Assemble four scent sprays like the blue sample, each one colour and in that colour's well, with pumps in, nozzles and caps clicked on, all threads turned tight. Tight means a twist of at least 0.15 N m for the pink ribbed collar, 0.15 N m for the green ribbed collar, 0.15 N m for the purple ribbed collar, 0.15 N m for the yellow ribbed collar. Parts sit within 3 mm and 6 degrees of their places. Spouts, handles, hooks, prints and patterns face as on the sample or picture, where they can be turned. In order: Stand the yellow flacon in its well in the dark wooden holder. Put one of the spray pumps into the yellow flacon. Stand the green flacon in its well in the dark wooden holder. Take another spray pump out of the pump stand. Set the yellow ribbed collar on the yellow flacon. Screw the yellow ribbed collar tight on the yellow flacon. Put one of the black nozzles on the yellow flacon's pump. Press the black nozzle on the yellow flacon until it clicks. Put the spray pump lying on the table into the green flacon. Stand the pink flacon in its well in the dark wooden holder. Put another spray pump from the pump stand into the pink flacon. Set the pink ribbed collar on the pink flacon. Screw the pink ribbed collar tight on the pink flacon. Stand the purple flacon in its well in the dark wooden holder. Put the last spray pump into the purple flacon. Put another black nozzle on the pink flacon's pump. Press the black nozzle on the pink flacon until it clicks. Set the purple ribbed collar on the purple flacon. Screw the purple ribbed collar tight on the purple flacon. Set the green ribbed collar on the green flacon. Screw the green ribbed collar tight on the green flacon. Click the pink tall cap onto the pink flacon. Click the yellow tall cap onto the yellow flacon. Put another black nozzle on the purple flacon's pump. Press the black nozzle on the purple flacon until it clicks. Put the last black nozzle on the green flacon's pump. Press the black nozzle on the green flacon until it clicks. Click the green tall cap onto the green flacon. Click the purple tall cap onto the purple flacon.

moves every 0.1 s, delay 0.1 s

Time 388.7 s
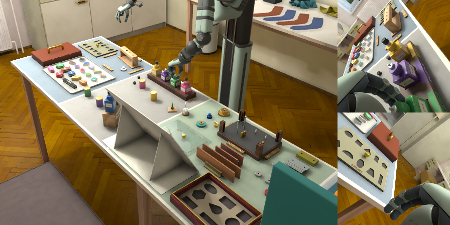C533 R424704837491600498406491466024t512521605i520557606m505558606r492534555e490601856 L507712660500600500587500451015t513475604i520449604m506445605r491464547e543605668

L501501500500516500500t500482494i498506498m499512495
L501501500501527500500
L501500500501520500500t501479492i499507497m499513494
Lt502476491i499509497m499514494
Lt502474489i498510496m499515493
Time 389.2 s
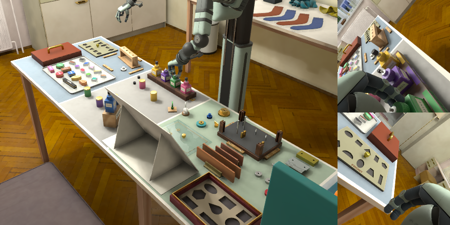C533 R424704836491600498406491466024t512521605i520557606m505558606r492534555e490601856 L507712660500600501571500429015t512475604i520449604m505445605r491464547e542608667

L501500500
Lt501480493i498507498m500512495
Lt500493498i500503499m501504498
L501499500t500501500i501500500m501500500
Li501500500m500499500
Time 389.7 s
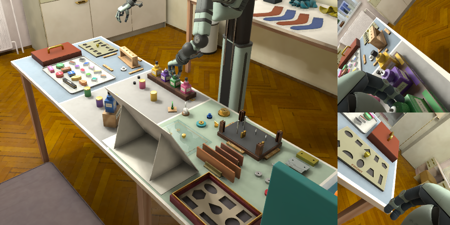C533 R424704837491600498406491466024t512521605i520557606m505558606r492534555e490601856 L507712660500600501570500429016t513475604i520449605m505445605r491464547e542609667

L501498500t500501500i500499500
L501496500i500499500m500499500
L501495500500499500500t500502500i500497500m500497500
L501497500500491500500t500507500i500493500m500493500r500501502
L501498500500482500500t500508500i500491501m500493500r500502505
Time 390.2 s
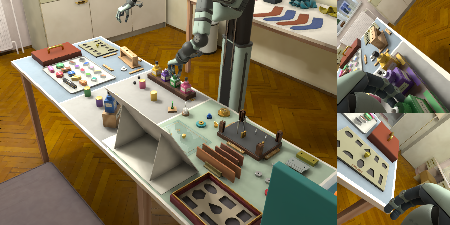C533 R424704837491600498406491466024t512521605i520557606m505558606r492534555e490601856 L507711660500600501571500429020t512478605i521447605m505443605r491464547e542607667

L502499500500478500500t500505500m500496500r500502505
L502500500499479500500i499496500r500502505
L501500500499487501500i499498500r500501504
L501499500500495501500
hold
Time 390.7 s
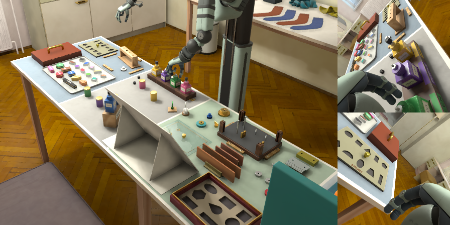C533 R424704837491600498406491466024t512521605i520557606m505558606r492534555e490601856 L507711660500600500590500456035t512485605i520438605m505437605r491466553e544603668

Lr500500501
L501500500t500498500i500502500m501502500
L501503501500501499500t500494500i500505500m501505500
L500505502i500505500m500505500
L500503501t500495500i500506500m500505500
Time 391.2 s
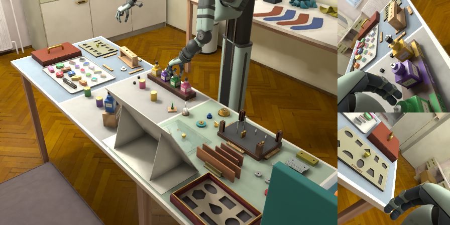C533 R424704837491600498406491466024t512521605i520557606m505558606r492534555e490601856 L507711660501600500590500457029t512481605i520440605m506440605r491467555e543603668

L501501500t500495500i500506500m500505500
Lt500498500i500506500m500505500
Lt500501500i500506500m500505500
Li500501500
Lt501488497i499505498m500504498r500500499
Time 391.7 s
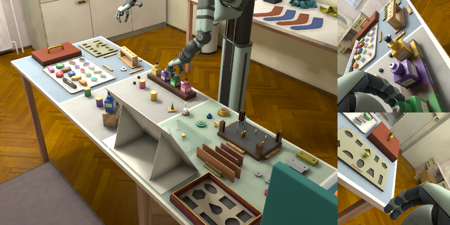C533 R424704837491600498406491466024t512521605i520557606m505558606r492534555e490601856 L507712660500600500590500457020t512480605i520447606m505446606r491467555e543604668

Lt503476492i499508496m499507496r500500498
Lt504469488i498513495m499511494r500500497
Lt503472489
Li497514495m500512494r500500498
Lr500500498
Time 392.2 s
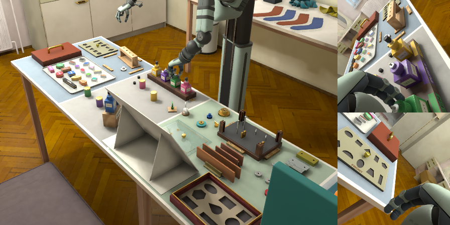C533 R424704837491600498406491466024t512521605i520557606m505558606r492534555e490601856 L507712660501600500590500457016t513475604i520447605m505447605r491466552e543604668

L501499500r500500498
hold
Lr500499498
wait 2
L501499501500511500500r500499498
L501499500500521500500
L501500499500515500500
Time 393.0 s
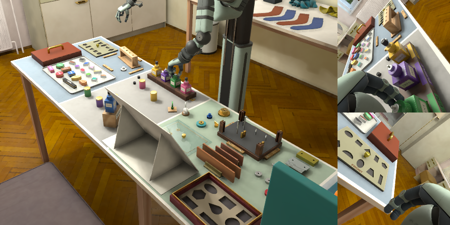C533 R424704837491600498406491466024t512521605i520557606m505558606r492534555e490601856 L507712660501600500585499447016t513476604i520447605m505447605r491465548e543604668

L501500500500505500500
hold
hold
L501499500500516500500
L501499500500529500500
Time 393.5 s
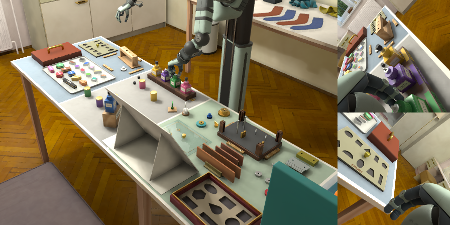C533 R424704837491600498406491466024t512521605i520557606m505558606r492534555e490601856 L507712660501600500578499437016t513476604i519447605m505447605r491465547e542606668

L501500499500521500500
hold
hold
Lt501474489m499512495r500499499
hold
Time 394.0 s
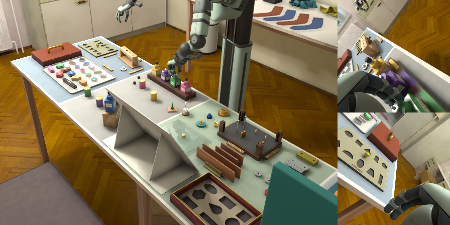C533 R424704837491600498406491466024t512521605i520557606m505558606r492534555e490601856 L507712660501600500560499420016t513476604i519447605m505447605r491465547e541610667

L501499500500503500500
L500499500500517500500
L500499501500527500500
L501500500500519500500
hold
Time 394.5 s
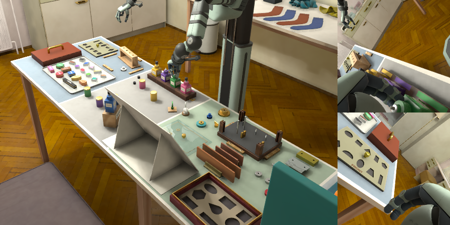C533 R424704836491600498406491466024t512521605i520557606m505558606r492534555e490601856 L507712660501600500537499407016t512475604i519447605m504446605r491464546e539613667

hold
hold
L501499500500502500500
L501499500500515500500
L500500501500527500500
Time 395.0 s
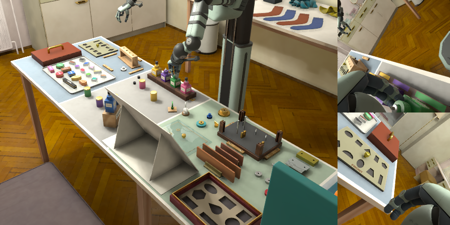C533 R424704837491600498406491466024t512521605i520557606m505558606r492534555e490601856 L507712660501600500531499405016t512475604i519447605m504446605r491464546e539615667

L500500501500520500500
L501499500500507500500
hold
hold
L502500500500515501500
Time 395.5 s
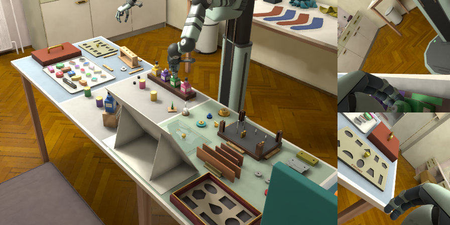C533 R424704837491600498406491466024t512521605i520557606m505558606r492534555e490601856 L507712660501600499508499400016t512475604i519447605m504446605r491464546e537619667

L501500500500528500500
L500500501500521500500
hold
hold
L502499500
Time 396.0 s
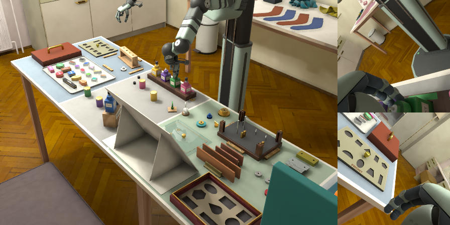C533 R423704837491600498406491466024t512521605i520557606m505558606r492534555e490601856 L507712660500600499480499402016t512475604i519447605m504446605r491464546e536624668

Lt502475490i498515495m501513494
hold
L501500501500501500500
L502500501500513500500e500504499
L502499500500526500500
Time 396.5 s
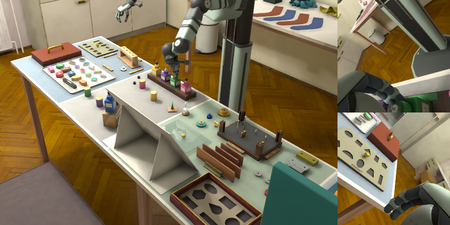C533 R424704837491600498406491466024t512521605i520557606m505558606r492534555e490601856 L507712660500600499477499403016t511475604i519447605m506446605r491464546e536624668

L501499500500522500500
L501500501500510500500
hold
hold
hold
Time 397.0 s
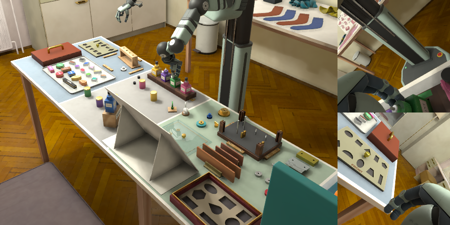C533 R424704837491600498406491466024t512521605i520557606m505558606r492534555e490601856 L507712660500600500454500411016t511475604i519447605m506446605r491464546e534626669

L501500500500515500500e496503504
L501499500500528500500
L501499501500521500500
Le496501504
hold
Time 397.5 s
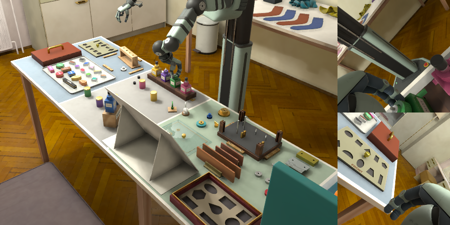C533 R423704837491600498406491466024t512521605i520557606m505558606r492534555e490601856 L507712660500600500431500427016t512475604i519447606m506446605r491464546e531627672

hold
hold
Lt503474490i498515494
Lt501486496i499508497m499507497
Lt499500500i499500500m500501500
L502498500t500501500i500499500m500499500
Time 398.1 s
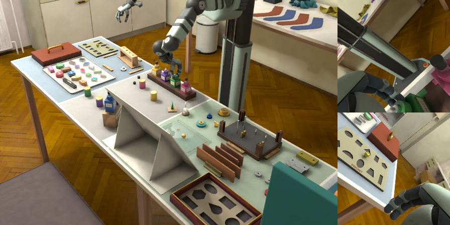C533 R424704837491600498406491466024t512521605i520557606m505558606r492534555e490601856 L507712660500600500432500427016t512476604i520448605m506446605r491464546e531627672

Li500499500
L502497500i500499500m500499500
L502495500t500500499i500499500m500499500
L502495501500492500500t500504500i499495500m500495500
L502498501500477500500t500508499i500490499m500491499r500501504
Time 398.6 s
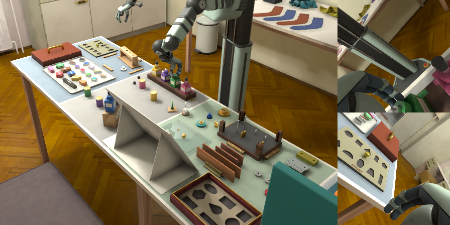C533 R424704837491600498406491466024t512521605i520557606m505558606r492534555e490601856 L507711660500600500432500427021t512478604i520445606m505444606r491464546e531626672

L502499500500462500500t501507500i500492499
L502500499500453501500t501504500i501496500m500497500r500501504
L502500500500448501500r500501505
L502499500500447500500
L501499500500447500500t500499500r500501504
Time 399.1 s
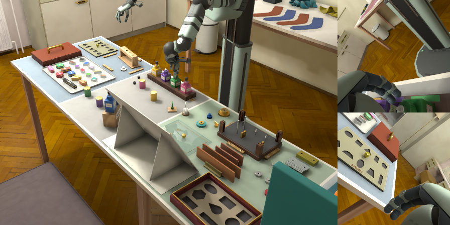C533 R424704836491600498406491466024t512521605i520557606m505558606r492534555e490601856 L507710660500600500497500400036t513485604i520437605m505437605r491465552e539617666

L501499500500447501500
L501499500500451501500
L501500500500457501500e514481499
L501500500499470500500
L501499500499487500500
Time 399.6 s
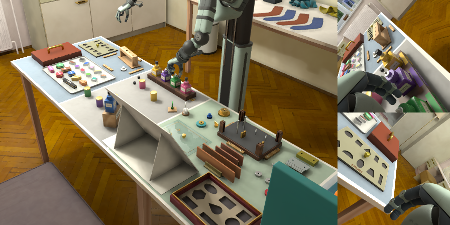C533 R424704837491600498406491466024t512521605i520557606m505558606r492534555e490601856 L507710660501600500580500440035t513484604i520437605m505437605r491466555e548604665

hold
hold
hold
L502504499501500501500t500497500i500504500m500504500
L502507499t500496500i500505500m500505500
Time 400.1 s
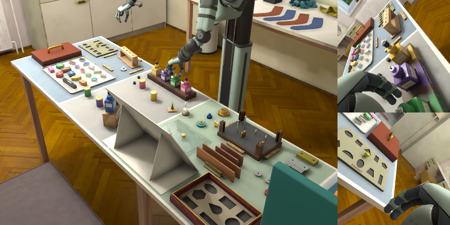C533 R423704836491600498406491466024t512521605i520557606m505558606r492534555e490601856 L507710660501600500586499449035t513484604i520437605m505437605r491466555e548602665

Li500505500m500505500
L500501500t500496500i500505500m500505500
Li500505500m500505500
Lt500497500i500506500m500505500
Lt500497500i500506500m500505500
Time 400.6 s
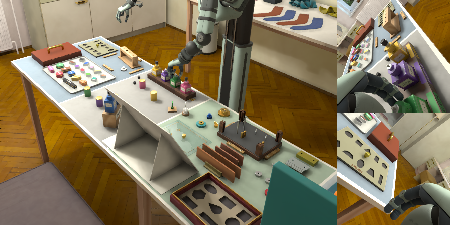C533 R424704836491600498406491466024t512521605i520557606m505558606r492534555e490601856 L507712660500600501586500450023t513480604i520444605m505444605r491466555e548604664

Lt500501500i500506500m500501500
Lt500495499i499503499m500503499
Lt501484495i498506497m499507496r500500498
L502500500500502500500t502478494i498508497m499509496
L501500500500512500500t502480494i499508497r500500497
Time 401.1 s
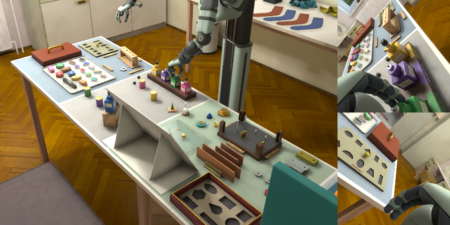C533 R424704837491600498406491466024t512521605i520557606m505558606r492534555e490601856 L507712660500600500586500450018t513479604i520449605m505447605r491466555e548604664

L501499500500520500500i499509497m500510496
L501499500500515501500r500500498
Lt499482494r500500498
L501499500500501500500t498480494i498510497r500500498
Lt498478492i498511496m500511495r500500498
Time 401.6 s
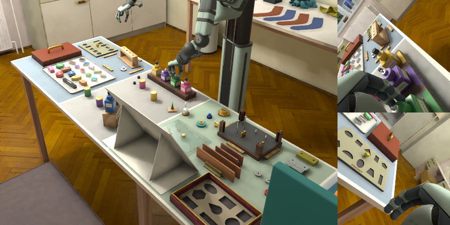C533 R423704836491600498406491466024t512521605i520557606m505558606r492534555e490601856 L507712660500600501574501433016t516477604i520449605m505448605r491466551e547606664

Lt498475490i498512495m500512494r500499498
L501500500500502500500t498474490i497513495m500513494r500499498
L501500500500512500500r500499498
L501499500500520500500
L501499500500515500500
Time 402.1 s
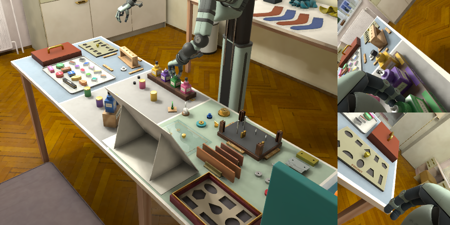C533 R424704837491600498406491466024t512521605i520557606m505558606r492534555e490601856 L507712660500600500568500427016t515477604i520449605m506448605r491465548e546607664

Lr500499499
hold
hold
L501500500500516500500
L501500500500529500500t497474489i499513495
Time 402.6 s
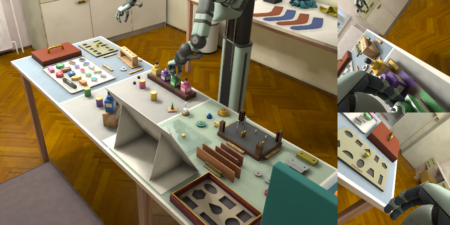C533 R424704837491600498406491466024t512521605i520557606m505558606r492534555e490601856 L507712660500600500558500419016t515477604i519449605m506448605r491464547e545609664

L500500499500521500500
hold
L502499500500501500500t495474489
hold
hold
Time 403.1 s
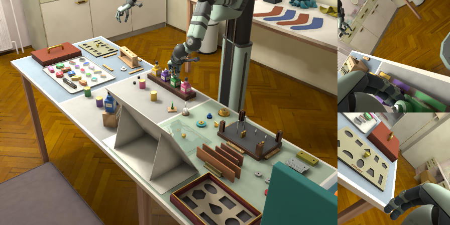C533 R424704837491600498406491466024t512521605i520557606m505558606r492534555e490601856 L507712660500600501534501406016t516477604i521449605m506448605r491464547e543613664

L501500500500516500500
L501500500500529500500
L501500500500521500500t494474489i497513495
L501500500500508500500
hold
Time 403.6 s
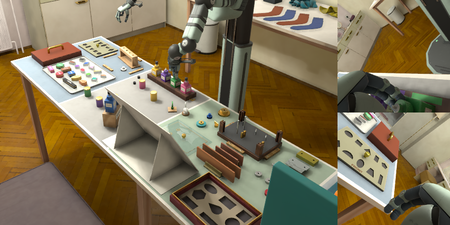C533 R423704837491600498406491466024t512521605i520557606m505558606r492534555e490601856 L507712660500600501508501400016t516477604i521448605m506448605r491464547e540618665

L502499500
L502499500499502500500
L501500501499512500500
L501500501500521500500t493475490m499512495
L502499500500516500500
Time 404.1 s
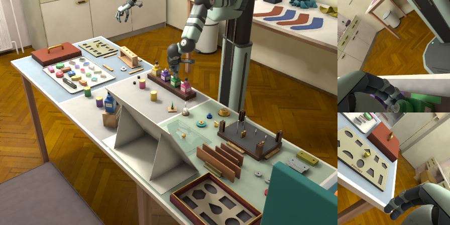C533 R424704837491600498406491466024t512521605i520557606m505558606r492534555e490601856 L507712660500600500500500400016t516477604i521448606m506449605r491464547e539619665

hold
L502500500500502500500t492474489m500511495
L502500500t499476490i497515494
Lt510482493i497516495m499508497
Lt510488496i498511496m499509496
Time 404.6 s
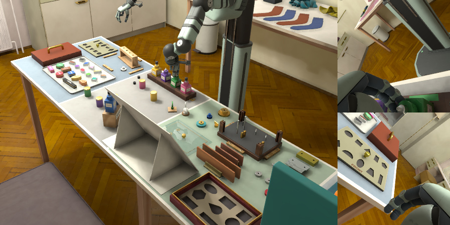C533 R424704837491600498406491466024t512521605i520557606m505558606r492534555e490601856 L507712661500600501485501401000t505462599i519454603m506454603r491464547e538621666

Lt509490497i498510497m499509496
Lt508492498i498509497m500509497
Lt507494498i498508497m499508497
Lt507495499i499508497m499508497
Lt507497500i499507498m499507497
L503499497t507500501i499505499m500505498
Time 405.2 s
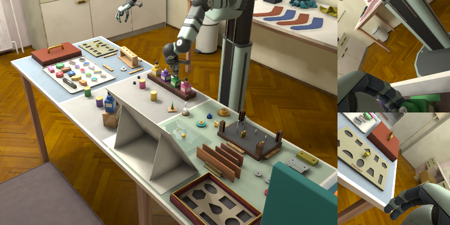C533 R424704837491600498406491466024t512521605i520557606m505558606r492534555e490601856 L507712661500600501485501401000t507462600i520456605m505455605r491464547e538621666

L503496497t506502502i498504499
L503492497t506504502i499503499m500503499
L503488497t506504502r500500501
L503487497t506505502r500501502
L503488498i499502500r500501503
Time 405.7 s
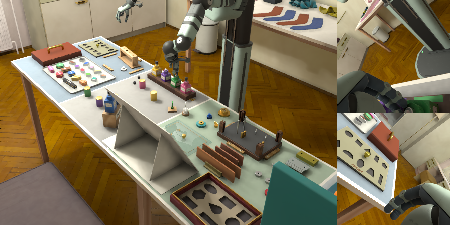C533 R423704837491600498406491466024t512521605i520557606m505558606r492534555e490600856 L507708660500600500485500401000t509465602i520457605m505455605r491464547e538619666

L502490500t502504502i500495501m500497501r500501504
L501493501i500493501m500494501r500501505
Lt500506501i500491500m500491501r500500505
Lt500508500i500490500m500490500r500501504
Lt500510500i500489500m500489500
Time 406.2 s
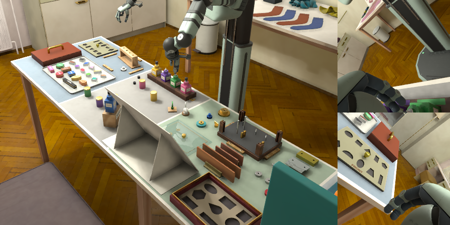C533 R424704837491600498406491466024t512521605i520557606m505558606r492534555e490601856 L507705660500600500485500401009t513472605i519450605m505450605r491466554e539615667

Lt500511500i500488500m500489500
Lt500509500i500491500m500491500
Lt500506500
hold
hold
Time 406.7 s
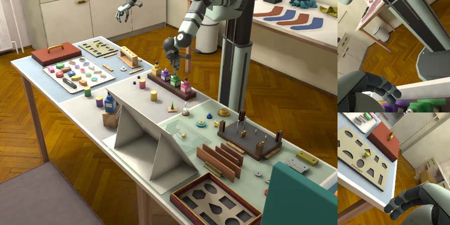C533 R424704837491600498406491466024t512521605i520557606m505558606r492534555e490601856 L507705660500600500485500401036t512485604i520437605m505436605r491466556e539615667

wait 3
L502499500m500501500
L502498500
L501498500
L501498500t500499500
L501497500
L502495500500498500500
